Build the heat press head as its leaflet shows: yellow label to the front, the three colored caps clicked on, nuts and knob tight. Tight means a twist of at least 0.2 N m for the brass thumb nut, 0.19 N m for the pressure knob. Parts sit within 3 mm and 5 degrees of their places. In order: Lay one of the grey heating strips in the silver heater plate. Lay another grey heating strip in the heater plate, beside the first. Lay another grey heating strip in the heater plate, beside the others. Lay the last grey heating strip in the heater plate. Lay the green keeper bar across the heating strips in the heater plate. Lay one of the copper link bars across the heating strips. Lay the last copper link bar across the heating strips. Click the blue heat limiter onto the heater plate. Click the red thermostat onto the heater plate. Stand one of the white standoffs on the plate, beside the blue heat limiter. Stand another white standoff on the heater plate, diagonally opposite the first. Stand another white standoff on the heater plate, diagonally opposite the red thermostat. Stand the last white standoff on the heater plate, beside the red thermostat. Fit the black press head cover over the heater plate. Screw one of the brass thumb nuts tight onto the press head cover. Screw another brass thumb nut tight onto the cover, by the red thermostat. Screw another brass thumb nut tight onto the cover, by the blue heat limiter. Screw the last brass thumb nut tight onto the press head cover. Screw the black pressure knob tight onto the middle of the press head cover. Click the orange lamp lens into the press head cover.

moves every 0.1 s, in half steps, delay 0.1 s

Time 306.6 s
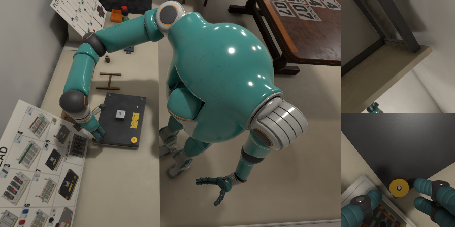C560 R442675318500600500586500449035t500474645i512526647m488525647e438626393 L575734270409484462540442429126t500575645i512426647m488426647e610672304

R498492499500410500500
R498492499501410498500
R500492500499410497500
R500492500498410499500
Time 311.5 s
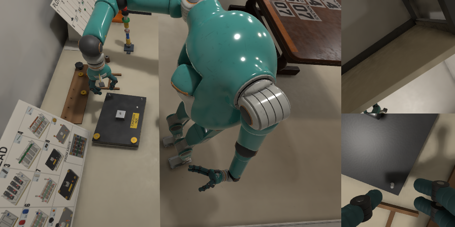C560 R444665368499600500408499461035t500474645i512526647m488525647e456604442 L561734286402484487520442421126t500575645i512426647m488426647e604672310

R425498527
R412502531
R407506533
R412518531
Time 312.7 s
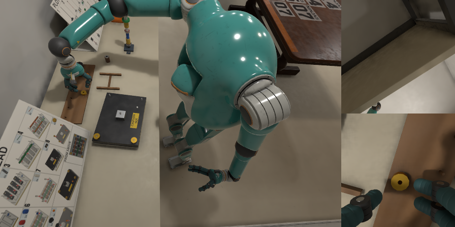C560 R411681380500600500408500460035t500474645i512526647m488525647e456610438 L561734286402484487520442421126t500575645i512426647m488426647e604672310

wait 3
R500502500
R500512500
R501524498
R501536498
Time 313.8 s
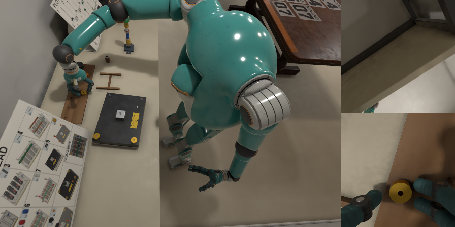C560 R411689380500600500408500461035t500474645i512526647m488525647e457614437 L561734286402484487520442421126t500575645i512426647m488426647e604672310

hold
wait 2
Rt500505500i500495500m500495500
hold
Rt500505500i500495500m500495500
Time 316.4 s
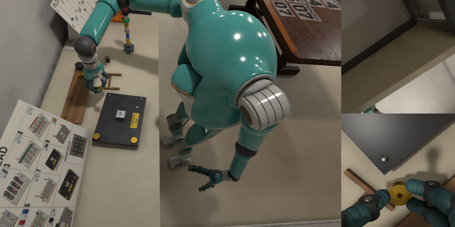C560 R438673376499600500437499422017t500483645i512517646m488516646e457605448 L561734287402484487520442421126t500575645i512426647m488426647e604672310

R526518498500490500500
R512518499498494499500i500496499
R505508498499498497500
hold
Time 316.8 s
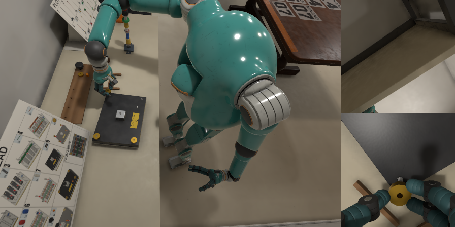C560 R445676375499600500445499417017t500483645i512517646m488517646e458607448 L561734287402484487520442421126t500575645i512426647m488426647e604672310

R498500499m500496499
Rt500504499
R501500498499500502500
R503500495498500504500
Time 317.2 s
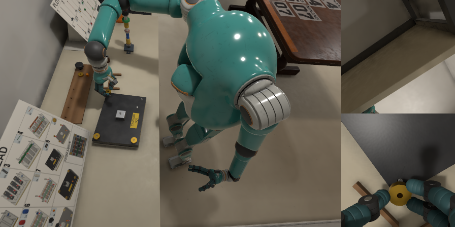C560 R445677375500600500445500417017t500483645i512517646m488517646e458607448 L561734286402484487520442421126t500575645i512426647m488426647e604672310

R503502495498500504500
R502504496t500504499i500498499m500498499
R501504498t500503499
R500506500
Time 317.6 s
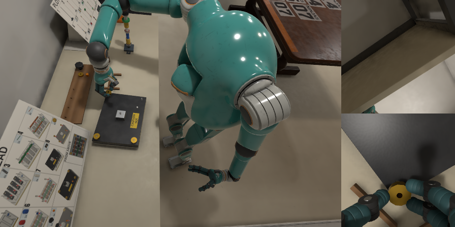C560 R445677374498600499445498417017t500482645i512517646m488516646e458608448 L561734287402484487520442421126t500575645i512426647m488426647e604672310

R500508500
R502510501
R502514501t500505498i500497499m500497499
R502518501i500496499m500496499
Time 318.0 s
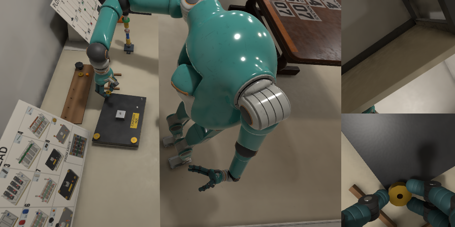C560 R445678374498600499445498417017t500482645i512517646m488517646e458608448 L561734287402484487520442421126t500575645i512426647m488426647e604672310

R500516500t500506498i500495499m500494499
R500506500m500494498
Rt500507497
Rt500507498m500496499
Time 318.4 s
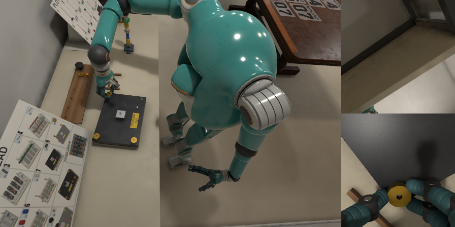C560 R446681374498600499445498417017t500482645i512516646m488516646e458610448 L561734286402484487520442421126t500575645i512426647m488426647e604672310

Rt500506498i500497499m500497499
hold
R497504501m500498499
hold
Rt500505498
Rt500506498m500497499
Rt500507497
Rt500508497i500496499m500496499
R499502502500510500500
R499502502500526500500t500508497i500495498
R497502501500554500500m500495499
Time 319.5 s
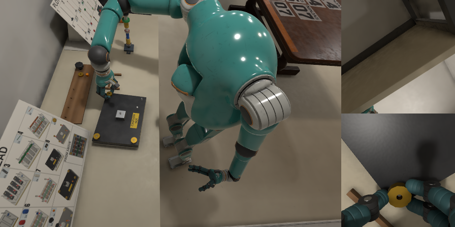C560 R446681374498600499440498420017t500482645i512516646m488516646e458610448 L562734287402484487520442421126t500575645i512426647m488426647e604672310

R497502501500586500500
R497502501502606501500t500509497
R497502501502612501500
R497502501502614501500
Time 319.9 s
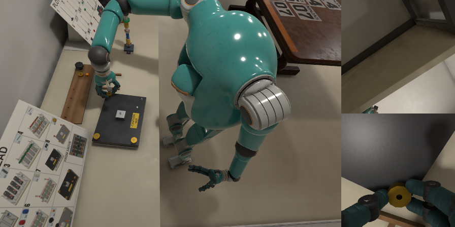C560 R446681374498600500404498471016t500482645i512516646m488516646e459613447 L562734286402484487520442421126t500575645i512426647m488426647e604672310

R496502503500614500500
R496502503499614502500
R496502503502614501500
R496502503502614501500
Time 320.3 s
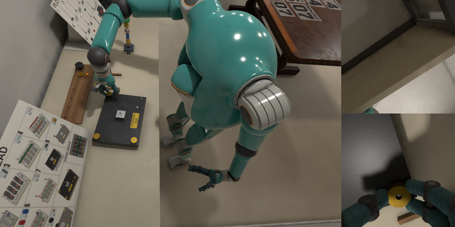C560 R446681373498600502415498552016t500482645i512516645m488515646e460617446 L561734286402484487520442421126t500575645i512426647m488426647e604672310

R498502504502614501500t500508497i500497499m500497499
R497502505500614500500
R497502505500614500500
R498502504502614501500
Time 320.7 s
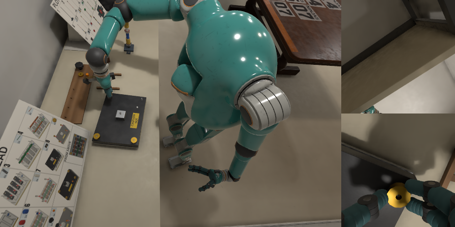C560 R446681373500600502471498596017t500481645i512516645m488515646e460620446 L561734286402484487520442421126t500575645i512426647m488426647e604672310

R498502504502614501500t500510496
R500500504502614501500e512528502
R500500504500614500500
R500502504500614500500t500511496i500496499m500496498
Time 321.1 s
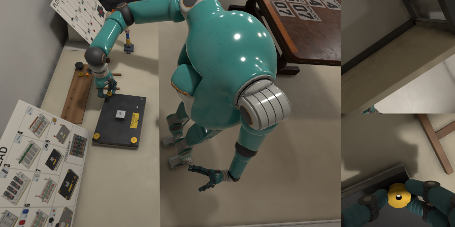C560 R445681373502600501553498585017t500482645i512516645m488515646e462625445 L561734286402484487520442421126t500575645i512426647m488426647e604672310

R500500504501614498500
R502500505501614498500m500495498
R503500504502614501500t500511496i500495499
R503500504502614501500m500494499
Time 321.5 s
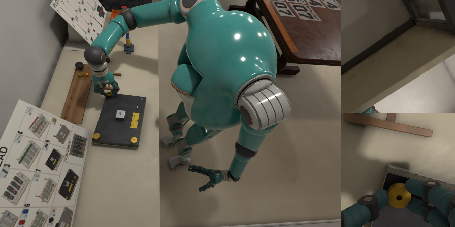C560 R445681374503600498600498507016t500482645i512516646m488516646e466631446 L561734286402484487520442421126t500575645i512426647m488426647e604672310

R503500504500614500500e505512503
R504500502501614498500t500510496
R504500502501614498500t500509497i500495499m500494498e504506502
R502500501500606500500t500508497i500496499m500495498e504502502
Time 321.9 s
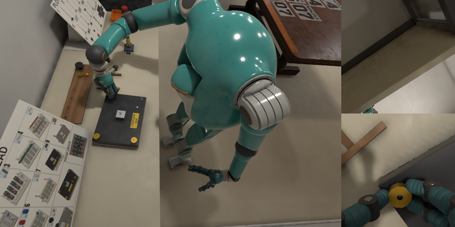C560 R445681374501600497571497430016t500483645i512516646m488516646e467634446 L561734287402484487520442421126t500575645i512426647m488426647e604672310

R502500501500592500500t500507498i500497499m500496499
R503500499500564500500t500506498
R503500499500530500500t500505498i500497499m500496499
Rm500497499
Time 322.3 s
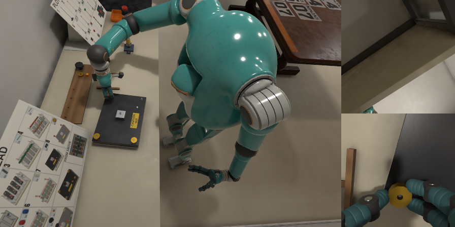C560 R445681374500600497522497402017t500482645i512517646m488517646e468636446 L561734287402484487520442421126t500575645i512426647m488426647e604672310

R500500500t500505498i500498499
hold
Rt500502499i500499500m500499500
R500500500502496501500t500500501i500499500m500499500
R500500500502486501500t500498500i500501500m500501500
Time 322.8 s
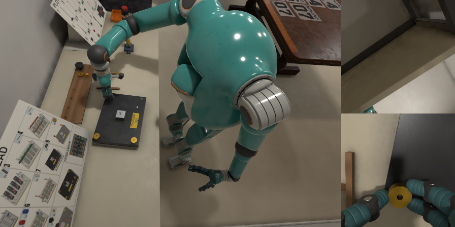C560 R445681374500600497521497402017t500482645i512517646m488517646e468636446 L561734287402484487520442421126t500575645i512426647m488426647e604672310

R500500500500470500500t500497500i500503500m500503500
R500502500500446500500t500496499i500504500m500505500
R500500500500414500500i500504500
R500500500501394498500
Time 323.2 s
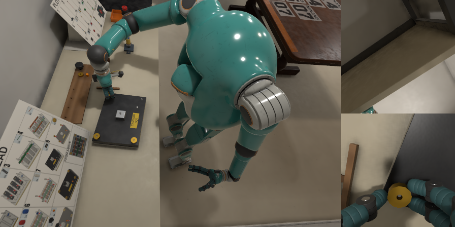C560 R445681374500600497543498410023t500479645i512519646m488520647e467634446 L561734286402484487520442421126t500575645i512426647m488426647e604672310

R497500501500388500500t500499500i500502500m500502500
R500500500500386500500
R500500500500386500500t500499501i500501500
R498500499500386500500
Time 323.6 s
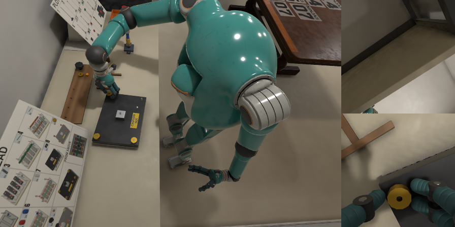C560 R445681374502600499595498470028t500477645i512522647m488522647e464628447 L561734286402484487520442421126t500575645i512426647m488426647e604672310

R500500500500386500500
R500498500500386500500
R500500500500386500500
R499500497500386500500
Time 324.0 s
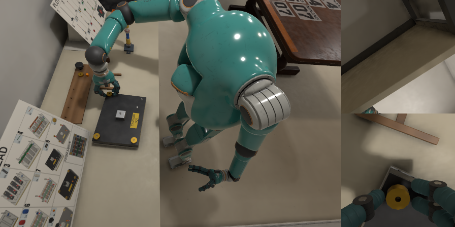C560 R445681374502600500585498552029t500476646i512523647m488523647e462622447 L561734287402484487520442421126t500575645i512426647m488426647e604672310

R500500500500386500500
R502500501498386499500
R500500500498388499500
R500500500498388499500
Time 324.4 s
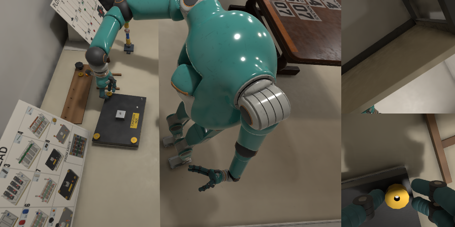C560 R445681374501600501517499599029t500476646i512523647m488523647e460618446 L561734286402484487520442421126t500575645i512426647m488426647e604672310

R500500500500386500500
R502500501500386500500
R502500501498386499500
R500500500498386499500
